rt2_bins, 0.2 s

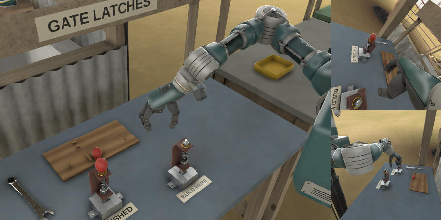R 496 55 204, 0 0 -100, 78 62 0, 53, tips 15 13 124, 23 80 125, 6 80 125, -10 40 66, -22 39 60. Base. Camera 103 683 837, 41 -68 -61, -84 -55 5

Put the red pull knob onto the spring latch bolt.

0 148 134 123 129 128 135 123 128 128 128 128 128 128 128 127 128 128 129 128 128 128 128 128 128 128
